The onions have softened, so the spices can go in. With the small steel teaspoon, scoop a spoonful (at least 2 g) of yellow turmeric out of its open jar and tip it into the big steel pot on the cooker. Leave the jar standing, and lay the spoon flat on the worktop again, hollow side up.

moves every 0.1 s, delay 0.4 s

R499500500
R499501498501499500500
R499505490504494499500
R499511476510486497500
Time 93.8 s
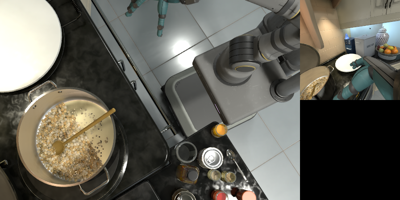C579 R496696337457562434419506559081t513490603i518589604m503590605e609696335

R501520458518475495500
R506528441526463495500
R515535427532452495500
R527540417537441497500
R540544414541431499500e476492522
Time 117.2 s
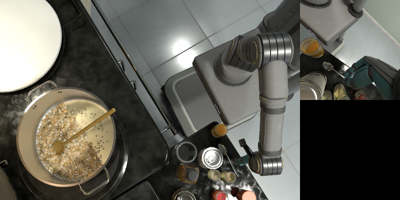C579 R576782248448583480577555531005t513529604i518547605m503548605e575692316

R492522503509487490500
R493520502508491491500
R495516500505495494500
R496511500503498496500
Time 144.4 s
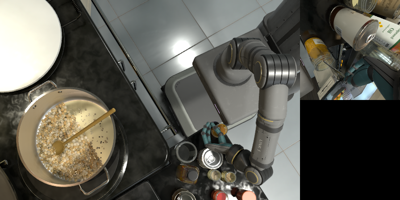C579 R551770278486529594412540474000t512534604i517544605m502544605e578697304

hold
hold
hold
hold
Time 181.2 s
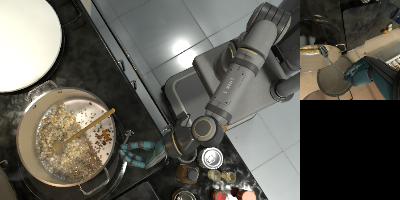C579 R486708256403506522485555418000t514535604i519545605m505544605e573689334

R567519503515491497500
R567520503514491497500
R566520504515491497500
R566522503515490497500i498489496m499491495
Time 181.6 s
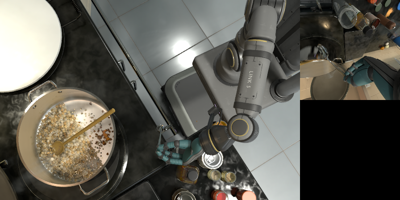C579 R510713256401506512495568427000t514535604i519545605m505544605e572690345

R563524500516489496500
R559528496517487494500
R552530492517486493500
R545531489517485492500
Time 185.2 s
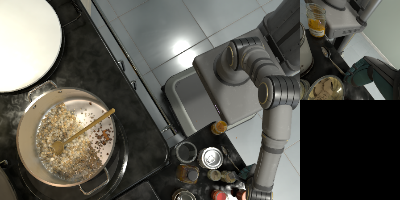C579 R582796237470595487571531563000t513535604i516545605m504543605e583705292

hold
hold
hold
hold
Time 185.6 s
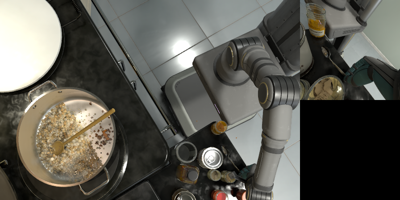C579 R582796237470595487571531563000t513535604i516545605m504543605e583705292

R498500501501499501500
R498501501502498502500t499518491m500495497
R498503501503496503500
R498505501504495504500
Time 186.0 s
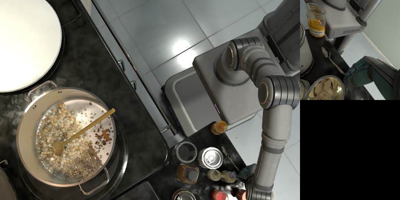C579 R582796237470595487571531563000t513535604i516545605m504543605e583705292

R498506501504495503500
R498506501503496503500
R499504501502497502500
R499502501
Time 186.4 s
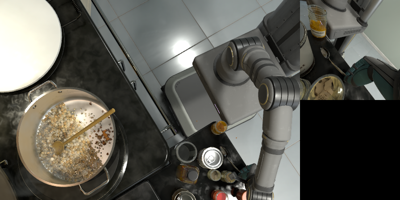C579 R582797238469594488569531565000t513535604i516545605m504543605e583706291

R499501501
hold
hold
hold
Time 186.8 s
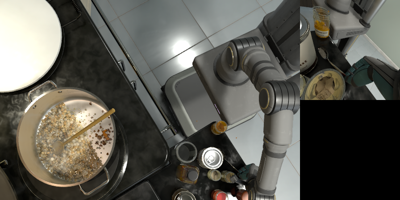C579 R581799238466594490564531570000t512536603i516545605m504544605e585708289

hold
hold
hold
hold
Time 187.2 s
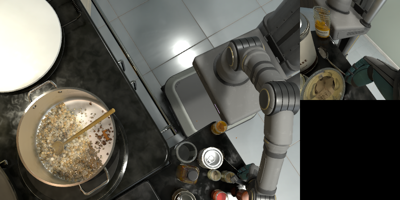C579 R581799238466593491564531571000t512536603i516545605m504544605e585708289

hold
hold
hold
hold
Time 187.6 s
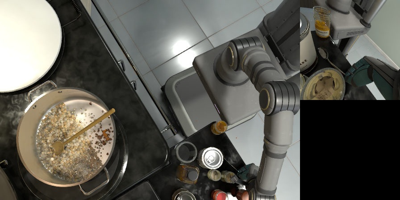C579 R581799238466593491564531571000t512536603i516545605m504544605e585708289

hold
hold
hold
hold
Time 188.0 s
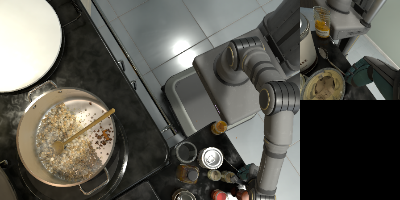C579 R581799238466593491564531571000t512536603i516545605m504544605e585708289

R499499500t500509497i500493498m500496499
Rt501500500i500499500m500499500
Rt500499500i500501500m500501500
Rt500499499i500502499m500502499
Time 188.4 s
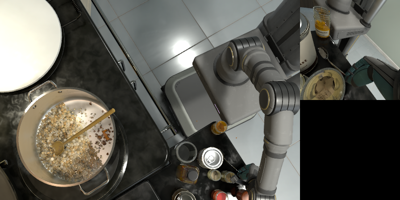C579 R581799238466593491564531571000t512536603i516545605m504544605e585708289

Rt499499499i500502499m500503499
Rt499498500i500503500m500503500
Rt500493500i500506500m500507500
Rt500493501
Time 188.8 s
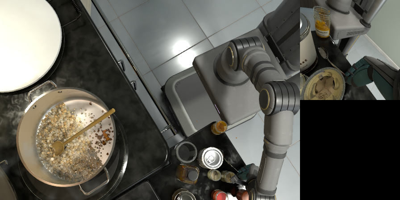C579 R581799238466593491564531571000t513534604i517546606m504544606e585708289

Ri501503500
Rm500504501
R499499501
Rm500504501
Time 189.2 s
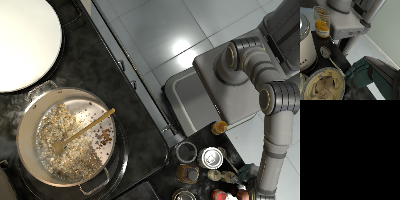C579 R581799238465593491564531571006t512531604i517550605m504548605e585708289

R499498500
Rm500503501
hold
Rm499502501
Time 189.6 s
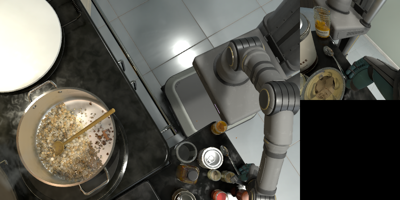C579 R581799238466593491564531571014t512526604i517553605m504552604e585708289

Rm499501501
hold
hold
Rm500501501
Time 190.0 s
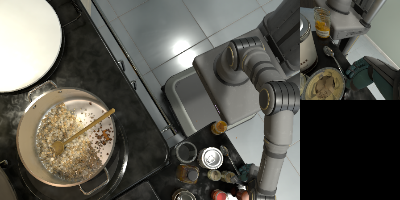C579 R581799238466593491564531571016t512525604i518553605m504554605e585708289

hold
Rm500500501
R498500501
hold
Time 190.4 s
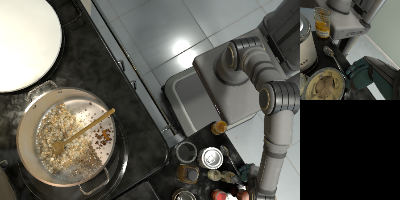C579 R581798238466593491564531571016t512525604i518553605m503554605e585708289

Rm501501500
Rm501501500
R499500500
hold
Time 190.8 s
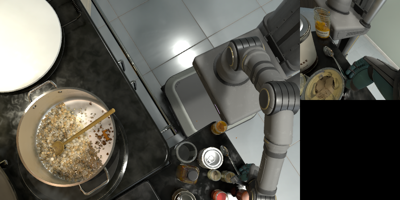C579 R581798238466593491564531571015t512525604i518553605m503553606e585708289

hold
R500497501
R500493501e504498502
R502484503499500501500
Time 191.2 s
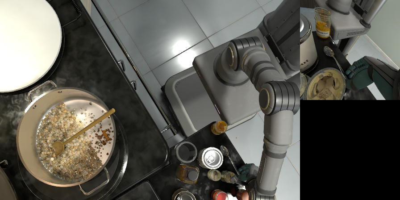C579 R581798238466593491564531571015t512525604i518553605m504553605e584708289

R504474505497499503500m499499499
R508463509493498507500
R512455513489497511500
R515451516486497514500
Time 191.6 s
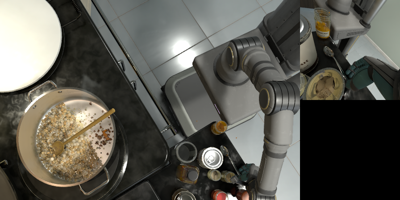C579 R581798238466593491564531571015t512525604i518553605m504554606e585708289

R517450518485496515500
R516451517485496515500
R515453516486496515500
R512460514488497513500
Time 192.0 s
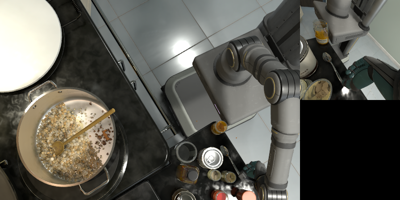C579 R583787240460590484560540569015t512525604i518553605m503553605e587701298

R510468511491498510500
R506480507494499506500
hold
hold
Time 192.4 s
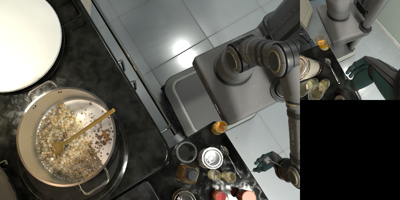C579 R588772244447579468550559564015t512525604i518553605m503553605e587693314

R498499501
hold
hold
hold
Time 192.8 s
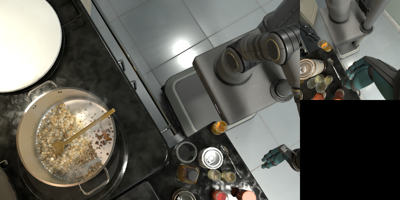C579 R592761247440568459541571558015t512525604i518553605m503553605e585691320

hold
hold
hold
hold
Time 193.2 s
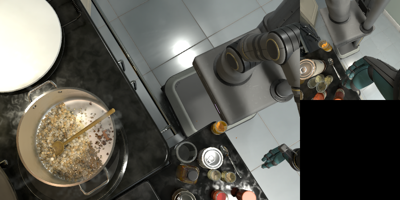C579 R591761247440568459541571558015t512525604i518553605m503553605e585691320

hold
hold
hold
hold
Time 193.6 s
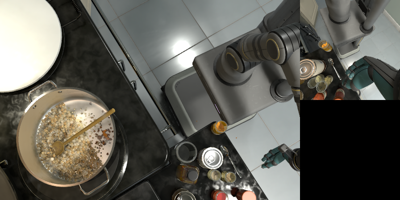C579 R591761247440568459541571558015t512525604i518553605m503553605e585691320

hold
hold
hold
hold
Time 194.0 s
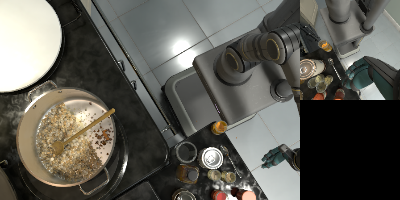C579 R591761247440568459541571558015t512525604i518553605m503553605e585691320

hold
hold
hold
hold
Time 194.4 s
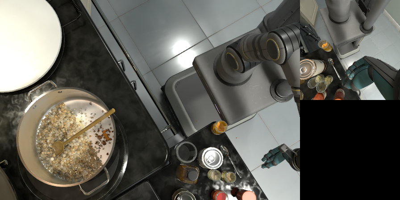C579 R591761247440568459541571558015t512525604i518553605m503553605e585691320

hold
hold
hold
hold
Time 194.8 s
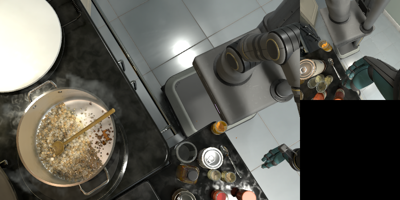C579 R591761247440568459541571558015t512525604i518553605m503553605e585691320

hold
hold
hold
hold
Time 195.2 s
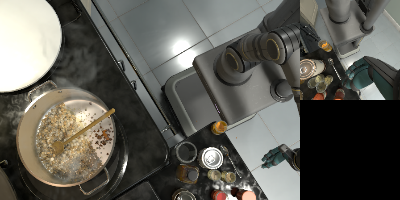C579 R591761247440568459541571558015t512525604i518553605m503553605e585691320

hold
hold
hold
hold
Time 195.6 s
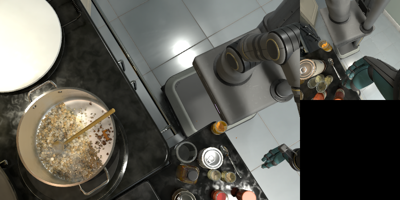C579 R591761247440568459541571558015t512525604i518553605m503553605e585691320

done
